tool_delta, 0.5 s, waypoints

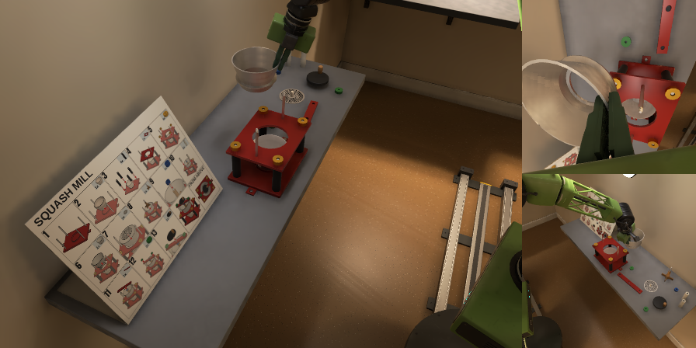R 48 620 993, -30 95 5, 94 31 -13, 4. Base. Camera 855, 1 72 70, 100 -1 0

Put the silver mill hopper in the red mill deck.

R405532458501500500496 B500500500
